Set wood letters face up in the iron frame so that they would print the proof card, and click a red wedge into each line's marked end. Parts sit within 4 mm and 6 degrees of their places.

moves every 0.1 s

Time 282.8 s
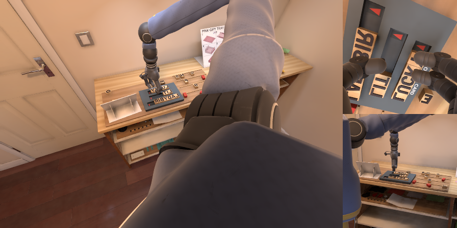C551 R469657430498600501436498576039t500469659i515529661m485529660e563516413 E441551

R466498491500484500500
R455498490500480499500
R447498488500476499500
R439498486499472499500
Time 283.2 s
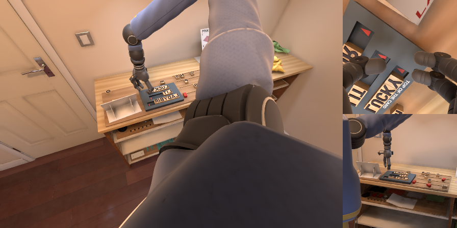C551 R451657426500600501417499555039t500469659i515529661m485529660e539506415 E441551

R434498484499469500500
R433498484500468500500
R435499484500468501500
R438500485500470501500
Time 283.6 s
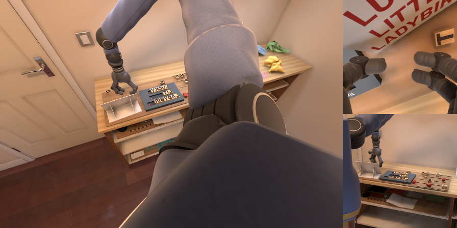C551 R424658420501600500401501512039t500469659i515529661m485529660e506499412 E441551

R445504487500474501500
R460512491500481501500
R476515495500488501500
R491511498
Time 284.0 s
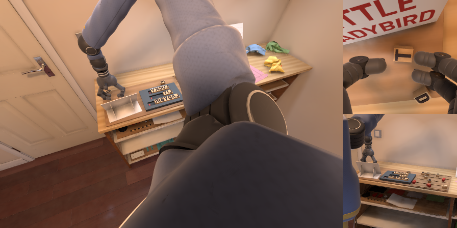C551 R406662416501600500402501482039t500469659i515529661m485529660e486500407 E441551

R499505499
hold
R501499499500500501500
hold
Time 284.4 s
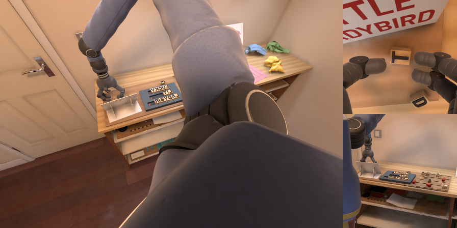C551 R405664416500600500402500481039t500469659i515529661m485529660e485502408 E441551

hold
hold
hold
R501498499
hold
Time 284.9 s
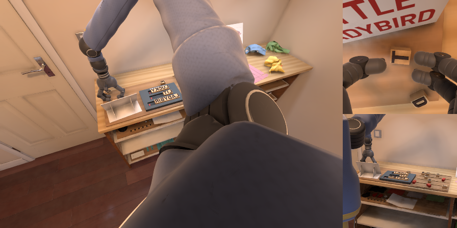C551 R405664416500600500402500481039t500469659i515529661m485529660e485502408 E441551

hold
hold
R500501499501501500500
R500504498501502500500
R500509498500502500500
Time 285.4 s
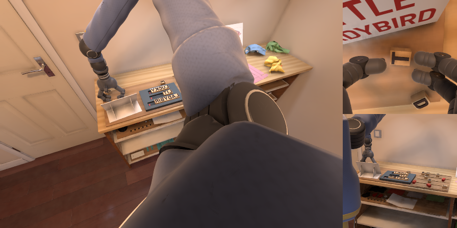C551 R405666416500600500402500483039t500469659i515529661m485529660e485502408 E441551

R500512498500502500500
R500511499
R501507498
R501502498
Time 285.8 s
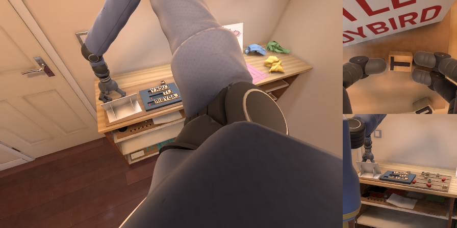C551 R405671416500600500401500484039t500469659i515529661m485529660e483506408 E441551

hold
Rt500504500i500495500m500495500
Rt500505500
Rt500505500i500494500m500495500
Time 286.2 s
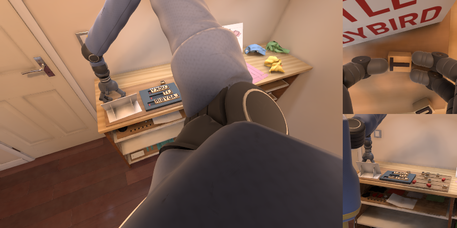C551 R405671416500600500401500484031t500472659i515525661m485526660e483506409 E441551

Rt500503500i500494500m500495500
Rt500499499i500499499m500499499
Rt500501498i500498498m500498498
Rm500499499
Rt500503499i500498499m500498500
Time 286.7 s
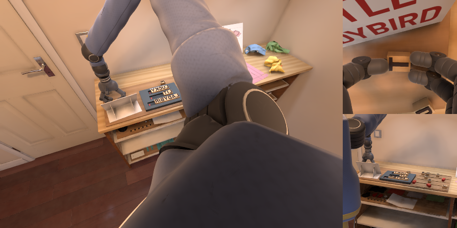C551 R405671416500600500401500484029t500472658i515523659m485524660e483506409 E441551

hold
Ri500498500
Rt500503499
R500498499m500497499
R500493499
R501485499500500501500
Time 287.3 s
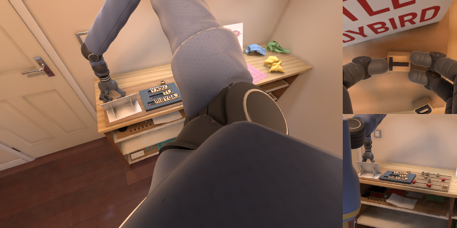C551 R405670416500600500401500484029t500472658i515523660m485523660e483505408 E441551

R504471499500498501500
R510459500500495500500
R523451503500485499500
R538452506500474499500
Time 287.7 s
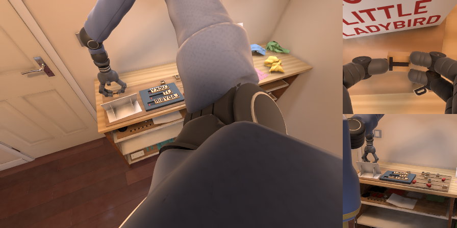C551 R412652417499600500405499469029t500472658i515523660m485523660e493495407 E441551

R551463508500466499500
R560475510501460499500
R562488510501459499500
R561495510500459498500
